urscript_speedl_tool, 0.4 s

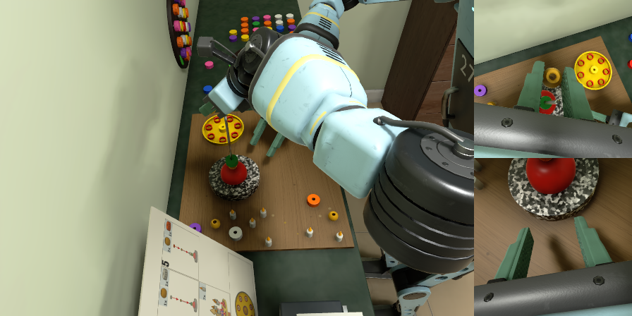R 13 647 576, -50 73 -47, -69 -1 73, 48. L -92 444 514, -58 73 36, 53 0 85, 21. Base. Camera 1535, -6 77 64, 100 8 0

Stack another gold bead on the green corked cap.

speedl(in_tool([0.000, 0.000, 0.000, 0.00, 0.00, 0.00]), a=5) # right
rq_move(143) # right
speedl(in_tool([-0.006, 0.009, -0.008, 0.00, 0.00, 0.00]), a=5) # left
rq_move(255) # left
set_base([0.000, 0.000, 0.000])
